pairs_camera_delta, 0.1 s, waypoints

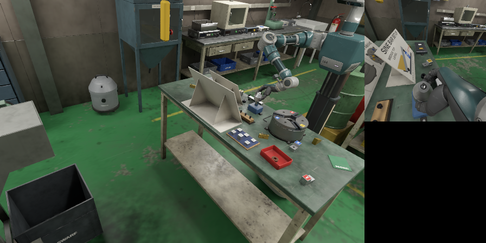R 526 -167 1482, -57 70 43, -10 -58 81, 48, tips 17 14 124, 24 77 126, 6 77 125, -10 43 56, -22 42 51. Base. Camera 1618, 6 -82 -58

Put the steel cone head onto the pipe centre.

position x=-1 y=+5 z=+4 rotation rx=+0.5 ry=-6.8 rz=-4.9 grip=-14 thumb thumb_x=+2 thumb_y=+33 thumb_z=-9 index index_x=-2 index_y=-17 index_z=-4 middle middle_x=-1 middle_y=-17 middle_z=-5 ring ring_x=+0 ring_y=+0 ring_z=+0 little little_x=+0 little_y=+0 little_z=+0 | base forward=+0 left=+0 turn_left=+0.0
